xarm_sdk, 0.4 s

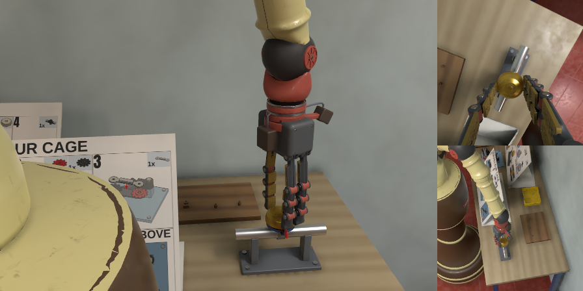R 503 -168 125, 1 0 -100, -61 -80 -1, 54. Camera -101 -314 516, 84 37 -40, 40 -92 -2
arm.set_servo_cartesian([503.5, -168.3, 125.1, -179.7, -0.3, -37.3])
arm.set_gripper_position(345)

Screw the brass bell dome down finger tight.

arm.set_servo_cartesian([503.6, -168.3, 124.5, -179.4, 0.2, -85.8])
arm.set_gripper_position(323)
